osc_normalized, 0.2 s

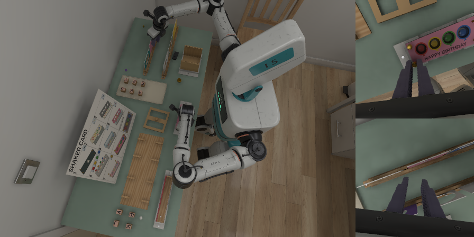R 440 -509 136, 17 -17 -97, -70 -71 0, 29. L 303 33 48, 0 1 -100, -50 -87 -1, 11. Base. Camera 401 374 1191, -6 -33 -94, -100 8 3

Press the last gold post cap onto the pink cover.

[0.123, -0.333, 0.014, -0.052, -0.054, 0.000, 0.55, -0.011, -0.017, -0.020, 0.000, 0.000, 0.000, 1.00, 0.000, 0.000, 0.000]
